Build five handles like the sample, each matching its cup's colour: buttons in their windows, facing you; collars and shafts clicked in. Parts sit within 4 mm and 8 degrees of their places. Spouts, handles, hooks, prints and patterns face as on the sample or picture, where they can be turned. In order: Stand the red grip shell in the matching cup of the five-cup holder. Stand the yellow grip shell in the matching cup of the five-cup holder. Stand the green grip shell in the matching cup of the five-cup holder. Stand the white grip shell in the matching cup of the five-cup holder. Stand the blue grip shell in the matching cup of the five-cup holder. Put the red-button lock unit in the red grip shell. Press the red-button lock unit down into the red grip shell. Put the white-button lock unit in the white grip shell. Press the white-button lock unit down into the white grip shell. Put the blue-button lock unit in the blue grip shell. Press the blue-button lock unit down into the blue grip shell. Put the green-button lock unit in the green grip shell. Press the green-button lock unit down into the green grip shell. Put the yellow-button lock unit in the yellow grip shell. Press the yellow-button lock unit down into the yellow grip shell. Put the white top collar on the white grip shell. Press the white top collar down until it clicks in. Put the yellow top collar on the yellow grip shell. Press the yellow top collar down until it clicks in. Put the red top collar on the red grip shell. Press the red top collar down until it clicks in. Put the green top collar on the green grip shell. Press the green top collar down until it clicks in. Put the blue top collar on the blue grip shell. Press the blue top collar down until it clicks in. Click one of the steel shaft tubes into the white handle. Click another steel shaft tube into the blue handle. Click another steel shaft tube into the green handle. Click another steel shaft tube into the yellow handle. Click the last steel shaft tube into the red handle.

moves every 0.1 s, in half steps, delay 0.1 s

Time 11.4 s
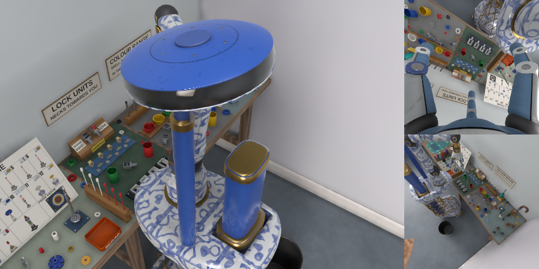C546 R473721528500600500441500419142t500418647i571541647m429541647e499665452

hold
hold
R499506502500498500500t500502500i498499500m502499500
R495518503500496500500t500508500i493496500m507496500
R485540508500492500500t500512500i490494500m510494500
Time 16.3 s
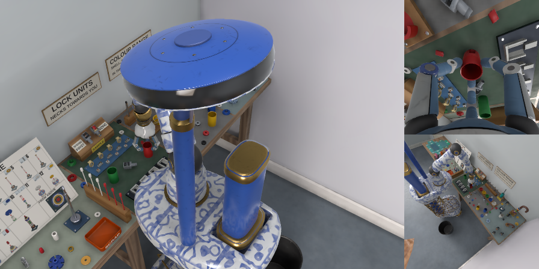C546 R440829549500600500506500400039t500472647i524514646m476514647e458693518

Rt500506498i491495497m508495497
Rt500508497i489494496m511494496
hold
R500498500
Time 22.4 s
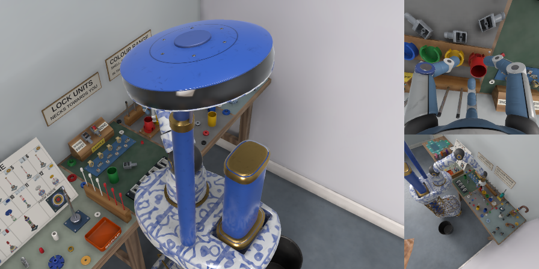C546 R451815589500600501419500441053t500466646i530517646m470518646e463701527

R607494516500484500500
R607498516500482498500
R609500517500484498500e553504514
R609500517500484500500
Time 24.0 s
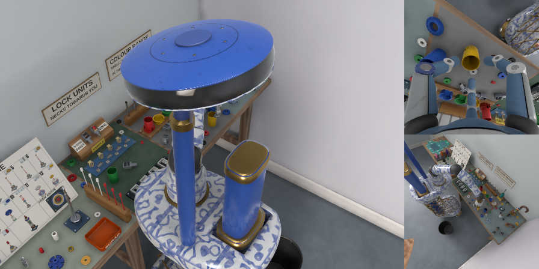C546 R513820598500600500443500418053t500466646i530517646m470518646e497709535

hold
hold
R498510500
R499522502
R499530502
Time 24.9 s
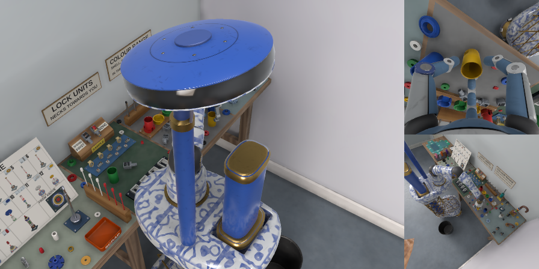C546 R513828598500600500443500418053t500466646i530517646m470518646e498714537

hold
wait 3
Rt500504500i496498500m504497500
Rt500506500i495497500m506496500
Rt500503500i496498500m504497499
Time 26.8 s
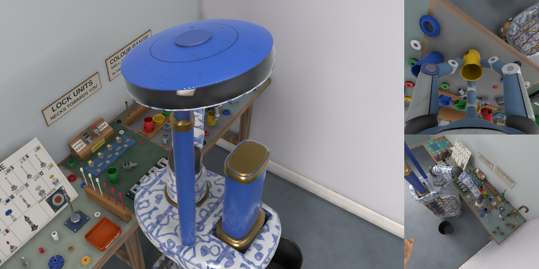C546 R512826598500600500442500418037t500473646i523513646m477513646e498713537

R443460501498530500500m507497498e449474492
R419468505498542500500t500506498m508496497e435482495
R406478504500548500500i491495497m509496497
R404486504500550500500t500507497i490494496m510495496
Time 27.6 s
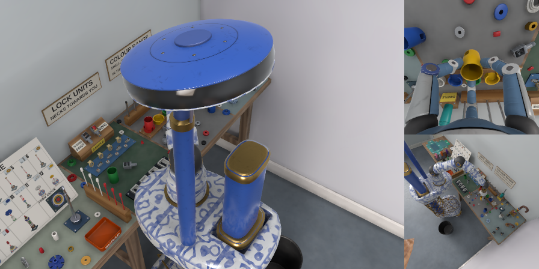C546 R475816600500600500404500473037t500474646i523513646m477513646e471707533

R404498504500550500500
R408500504500548500500
R417504504500544502500
R433506502500536502500
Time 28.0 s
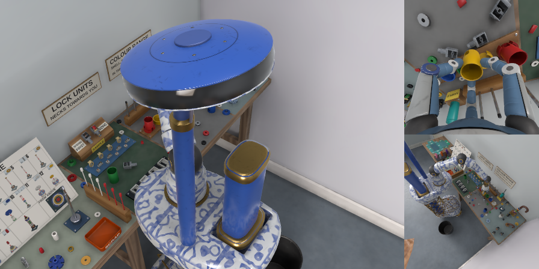C546 R455816601500600500400500509037t500474646i523513646m477513646e459711532

R451508501500526500500
R469506501500516500500
R486506501500508502500
R496504501
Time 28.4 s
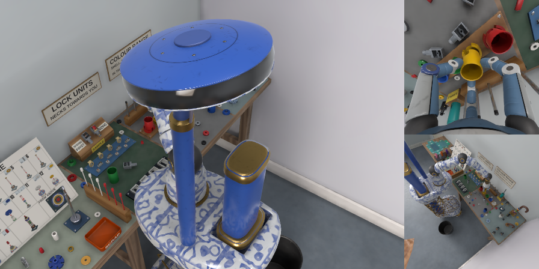C546 R448818601500600500403500523037t500474646i523513646m477513646e454714531

R500502500
R500500500500500500500
hold
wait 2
R502500500500498500500
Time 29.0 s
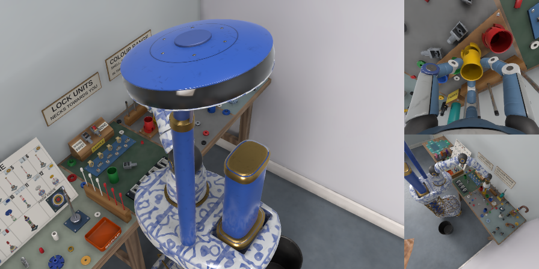C546 R448818601500600500403500523037t500474646i523513646m477513646e454715531

R504504499500494500500
R506508499500494500500
R503510497
R500510498
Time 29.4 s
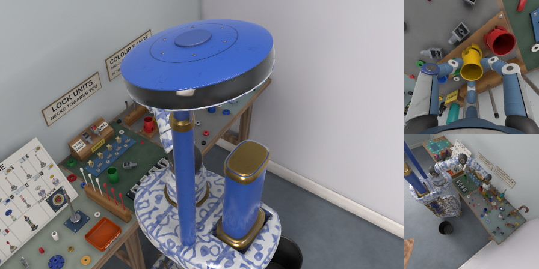C546 R449820601500600500402500520037t500474646i523513646m477513646e455715532

R498510500
R500510500
R500510500
R500510500
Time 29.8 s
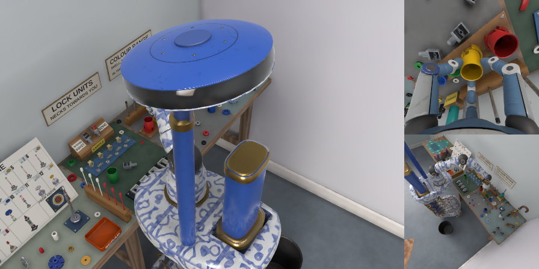C546 R448822601500600500402500520037t500474646i523513646m477513646e455716532

R500510500
R500510500e492508500
R500510500
R500510500
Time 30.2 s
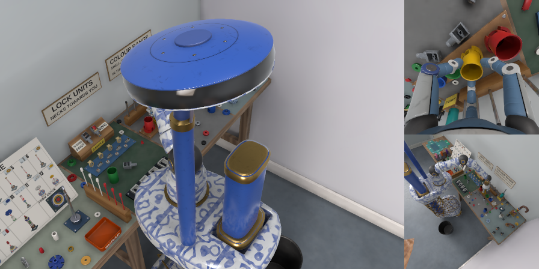C546 R448824601500600500402500520037t500474646i523513646m477513646e454718533

R502510500
R502508500
hold
hold
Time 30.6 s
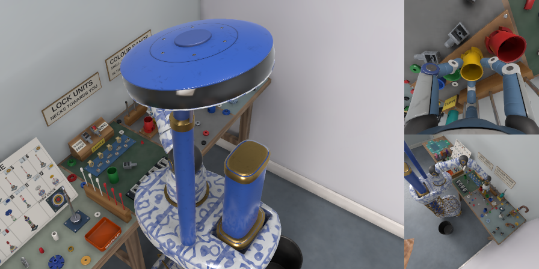C546 R448826601500600500402500520037t500474646i523513646m477513646e454719533

Rt500504499i495496498m505498498
Rt500499500i500499500m501500500
Ri501500500m499500500
Rt500498500i501501500m499500500
Rt500498500i502501500m498501500
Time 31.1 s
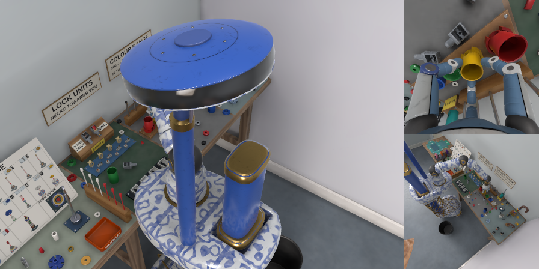C546 R448826601500600500402500520040t500472646i524514647m476514646e454719533

Rt500497500i502501500m498501500
R500500500t500498500i502501500m498501500
hold
R500496500
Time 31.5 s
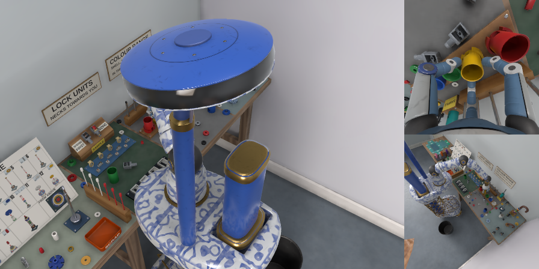C546 R448826601500600500402500520044t500470646i526515647m474515646e454719533

R500488500
R497474495500504500500
R492456483500512500500
R483452465500526500500t500499500
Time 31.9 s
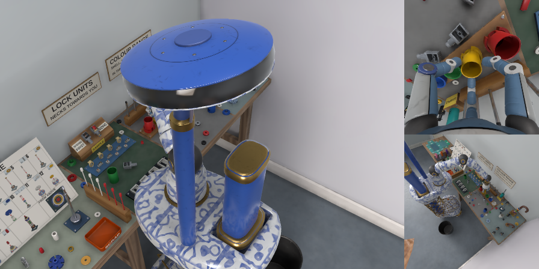C546 R448821600500600500403500524045t500470646i527515647m473515646e453714531

R473464441500544500500
R466478428500556498500i501500500
R463486423498560499500m499501500
R463492423498562500500
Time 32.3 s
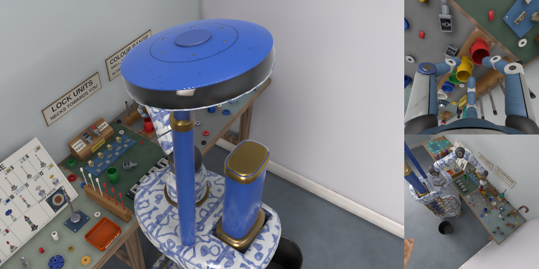C546 R441815585500600501419500559046t500469646i527515647m473515646e446703520

R465494422498562500500
R465496422498562500500
R465498424498560500500e459480442
R465500422498560500500
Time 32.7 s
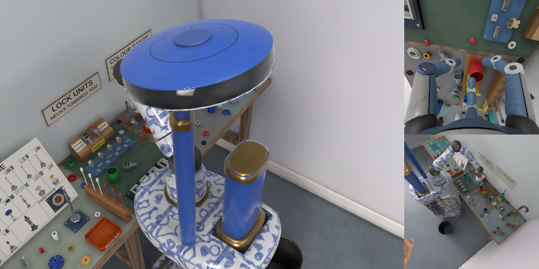C546 R434814570500600500450499586047t500469646i528516647m472516646e440698511

R463500423500562500500
R463500423500562500500
R465500422498560500500
R465500422498560500500
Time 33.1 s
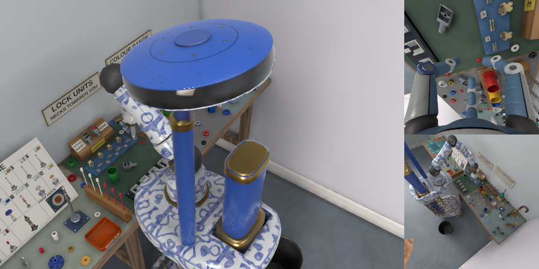C546 R426814553499600501493499600047t500469646i528516647m472516646e432694498

R465500424498562500500
R465500422498562500500
R465502422498560500500
R465504422498560499500e474504428
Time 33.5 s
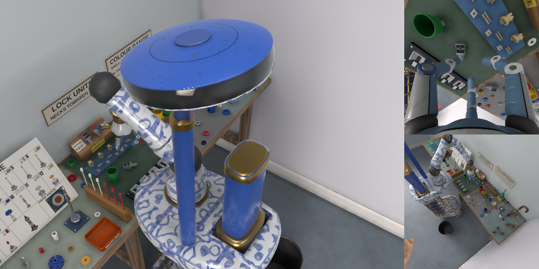C546 R418814536499600500539500592047t500469646i528516647m472516646e427692484

R465506422500560498500e476508426
R466510426500558500500e482508432
R470512433500552502500e486510442
R475516448498542500500
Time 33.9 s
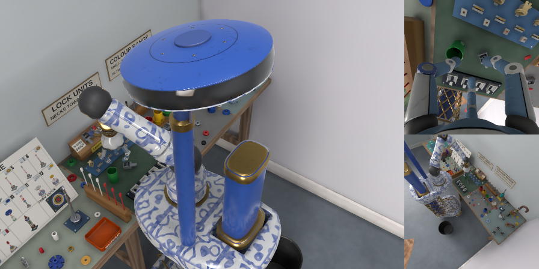C546 R411816520500600501575500567047t500469646i528516647m472516646e422693468

R483520463498530500500
R491518478500518500500
R496512491
hold
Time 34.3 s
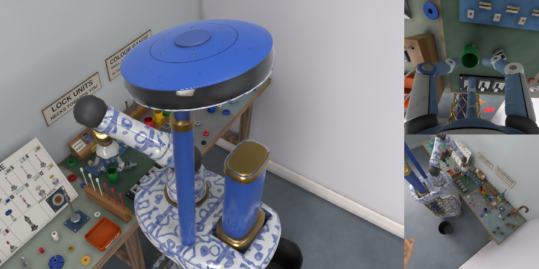C546 R407820513500600500586500551047t500469646i528516647m472516646e420695461

hold
R500500500
hold
hold
hold
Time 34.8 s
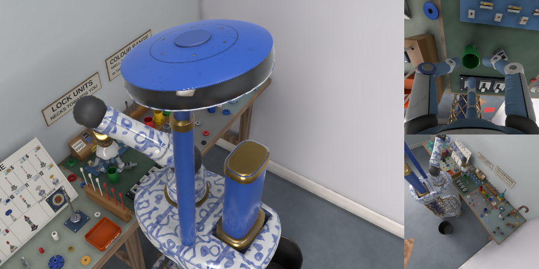C546 R407820513500600500586500551047t500469646i528516647m472516646e419696461

R496510499t500497500i503502500m498501500
R491522498
R494530499m498501500
R498532500
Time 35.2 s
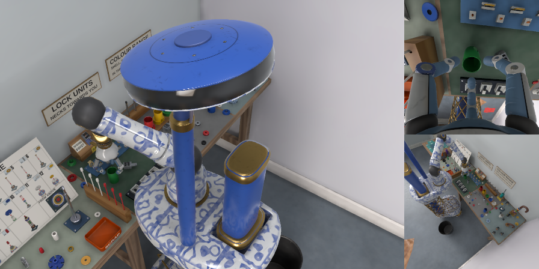C546 R406825513500600500586500551052t500466646i530517647m471517647e417699462

R500528500
R500518500
R501508498
hold
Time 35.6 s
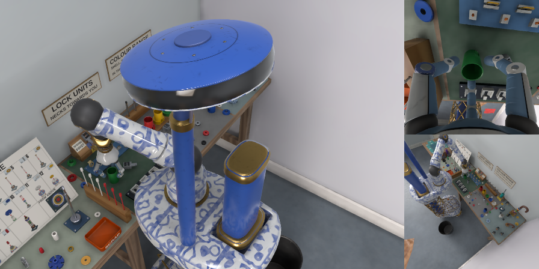C546 R406829513500600500586500551053t500466646i530517647m470517647e416701464

R500500500
R500500502500502500500
hold
hold
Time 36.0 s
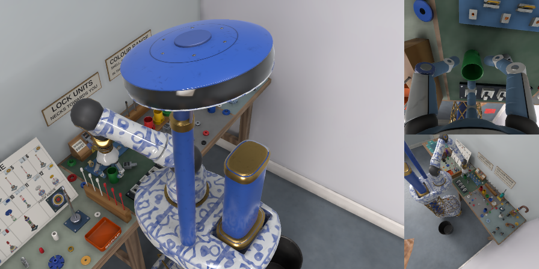C546 R406829513500600500587500550053t500466646i530517647m470517647e416701464

hold
Rt500504500i495498500m504498500
hold
Rt500504500i496497500m504497500
Rt500504500i496497500m504497500
Rt500504500i496497500m504498500
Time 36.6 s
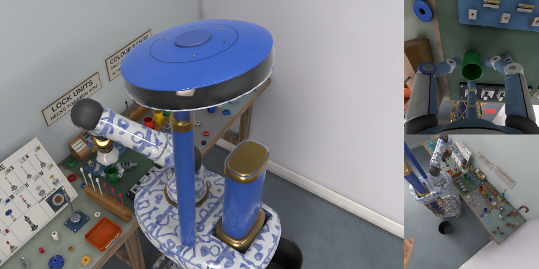C546 R406829513500600500587500550045t500470646i526515647m474515647e416701464

Rt500502500i499500500m501500500
Rt500502499i495498498m504498498
Rt500505498i491495496m508495496
Rt500507497i489493495m511493495
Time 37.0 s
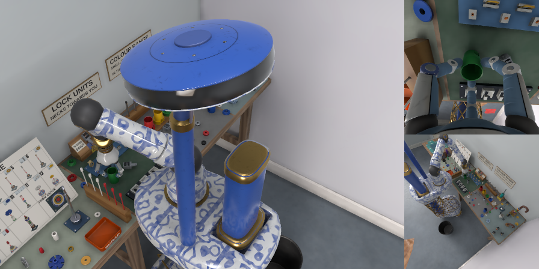C546 R406829513500600500587500550039t500473646i524514647m476514646e416701464

Ri490494496m510494496
R500496500t500507498m510495497
R500492500m509495497
R500480500
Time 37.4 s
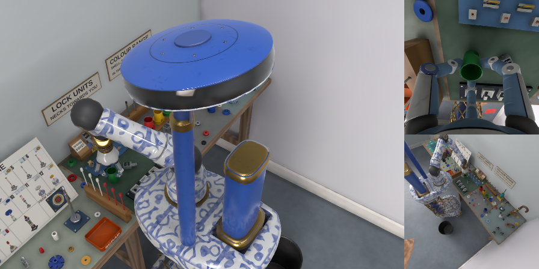C546 R406829513500600500587500550037t500473646i523513646m477513646e416701464

R500462500498498500500
R505440505498492500500
R514422515500482500500
R523418527502468500500e542452494
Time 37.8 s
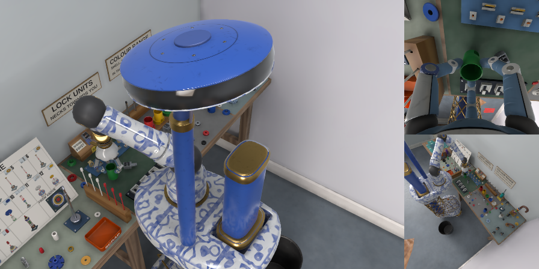C546 R406821513500600500585501552037t500473646i523513646m477513646e419696462

R536426541500454498500
R545440551500444498500
R548456556500436500500
R549470558500432498500
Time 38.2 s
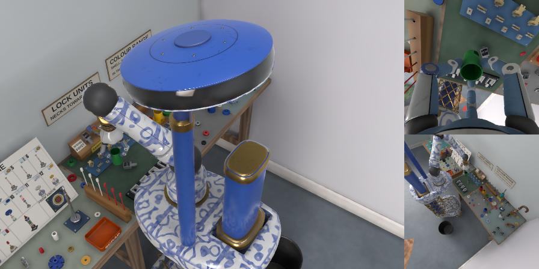C546 R413805521499600500564500577037t500473646i523513646m477513646e429685465

R549480560501432498500
R547488561501432498500
R548492563500432500500
R546496563500432500500
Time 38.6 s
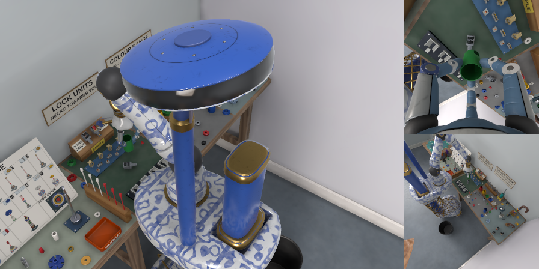C546 R424800534500600500518500598037t500473646i523513646m477513646e437681477

R544498563500430500500e519504553
R542500564502430500500
R541500566502430500500
R539500567500430498500
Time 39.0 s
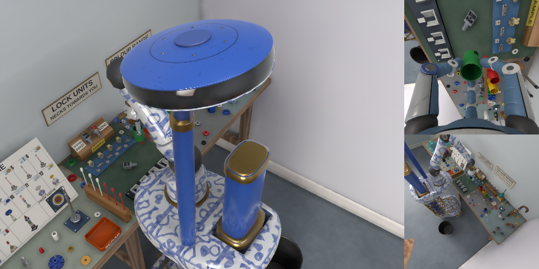C546 R435800549500600500460500592037t500473646i523513646m477513646e444682492

R537500567500430498500
R535500568502432500500
R533500568502432500500
R531498569500430500500
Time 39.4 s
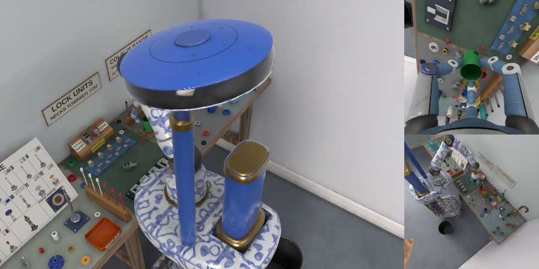C546 R442800562500600500424501565037t500473646i523513646m477513646e448684501

R527498572500430500500
R526500572502430501500e524528550
R526502572502430501500
R522502573500430500500
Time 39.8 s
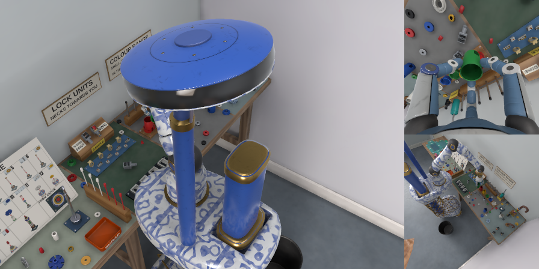C546 R449800580500600500401500511037t500473646i523513646m477513646e455691515

R520504575500432500500
R520508573502432500500
R520512573502432501500
R516520574502432501500
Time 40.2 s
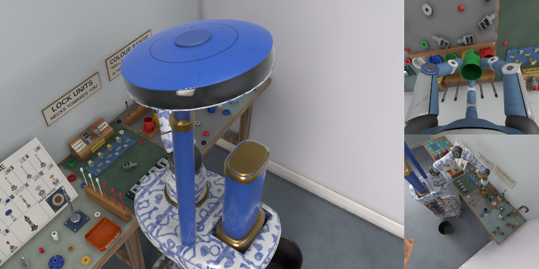C546 R453800594501600499406500466037t500473646i523513646m477513646e460698524

R516532574502432500500
R514542567502440500500
R511554555502452501500
R507556537502466501500
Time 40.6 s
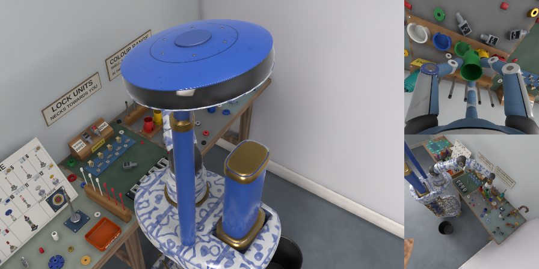C546 R457807610501600499434500425037t500473646i523513646m477513646e466714535

R503550520502482500500
R500534508502492500500
R499518502t500508497i491495497
R498508500
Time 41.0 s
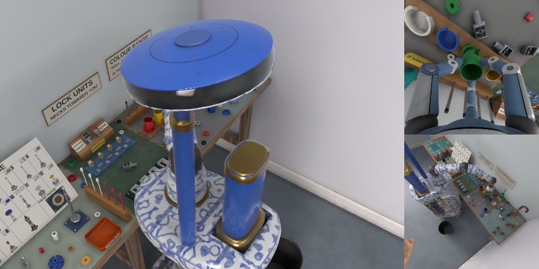C546 R458817615501600500447500415037t500473646i523513646m477513646e468726540

hold
hold
hold
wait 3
R502502500
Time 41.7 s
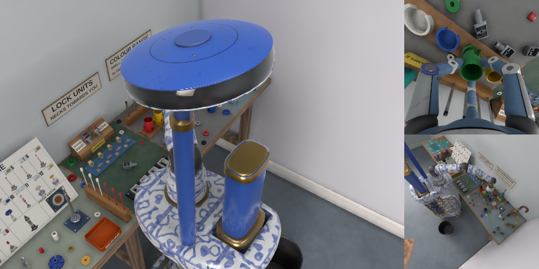C546 R458818615501600500447500415037t500474646i523513646m477513646e468726540

R502506500
R500510500
R500510500500498500500
R500508500
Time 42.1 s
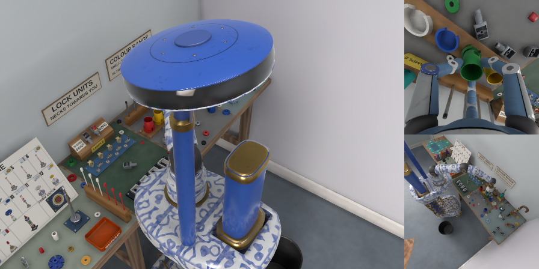C546 R458820615501600500448500415037t500474646i523513646m477513646e468727540

R500508500
R500508500m508494497
R500508500
R500510500
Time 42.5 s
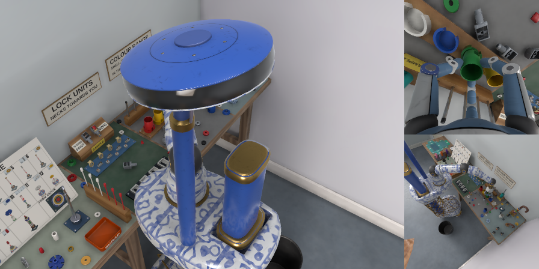C546 R458822615501600500448500414037t500474646i523513646m477513646e468728541

R500510500
R500508500
R500508500
R500510500
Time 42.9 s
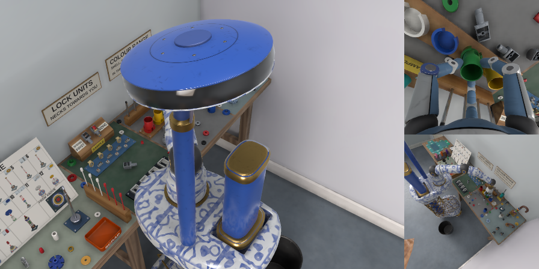C546 R458824615501600500448500414037t500474646i523513646m477513646e468730541

R500510500
R500508500
R500506500
hold
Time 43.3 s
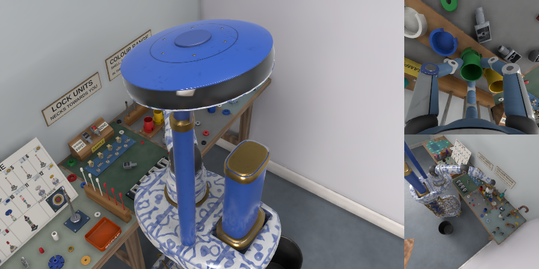C546 R458826615501600500448500414037t500474646i523513646m477513646e468731541

hold
Rt500506498i494496498m507496498
Rt500502499i498499499m502498499
Rt500499500i501500500m499500500
Rt500499500i501501500m499501500
Rt500498500i502501500m499501500
Rt500498500i502501500m498501500
Rt500496500i503502500m497502500
Ri503502500m497502500
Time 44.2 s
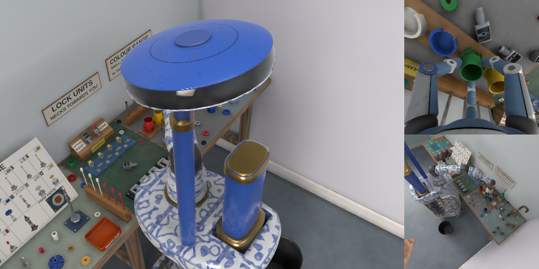C546 R458826615501600500448500414043t500471646i525515646m474514646e468731541

Ri503502500m497502500
Rt500498500
R500498500
R500492500t500499500
R500482498t500500501
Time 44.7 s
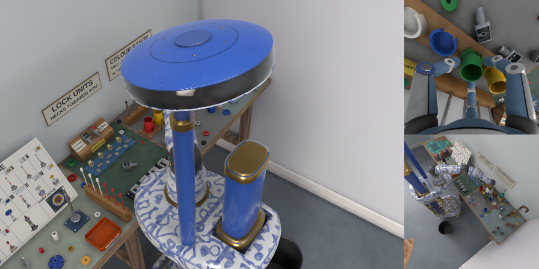C546 R458826615501600500448500414050t500467646i529517646m471516646e468731541

R496462484
R492446467e488426476
R487450435e480404461
R480464408e480396449
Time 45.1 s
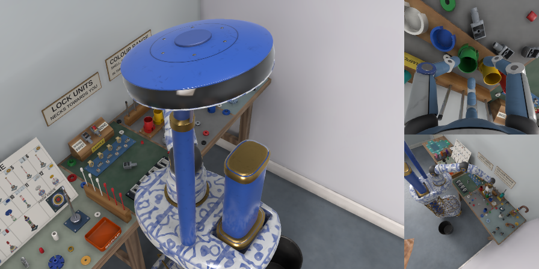C546 R457817610500600501448501414050t500467647i529517646m471516646e466716536

R479476394e480402443
R476482393498502500500
R474488393
R474490391
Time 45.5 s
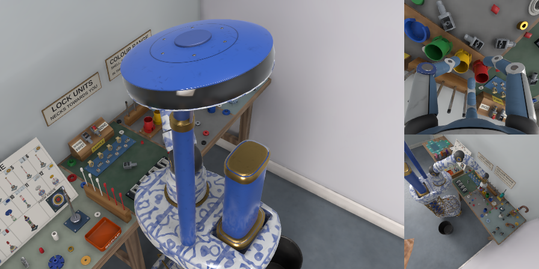C546 R452813588500600501448501415050t500467647i529517646m471516646e462697524

R476492391
R476492391
R476492391
R476492391
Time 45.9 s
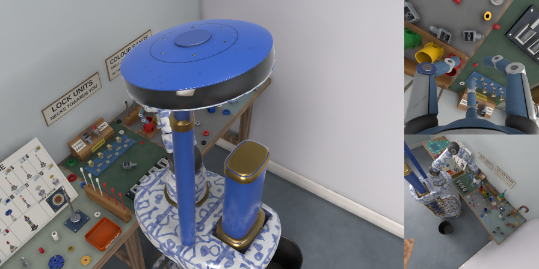C546 R447811567500600501447501415050t500467647i529517646m471516646e461688514

R476494391
R474494393e484468440
R474492393
R477492395
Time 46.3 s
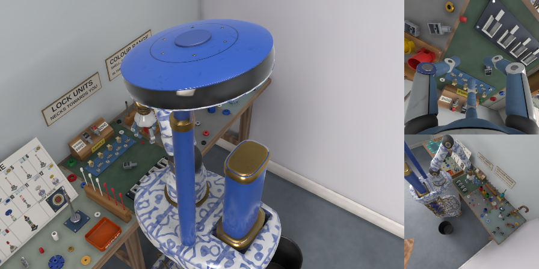C546 R441809541500600501448501415050t500467647i529517646m471516646e458677498

R480494406
R481494422
R488496449
R493498473
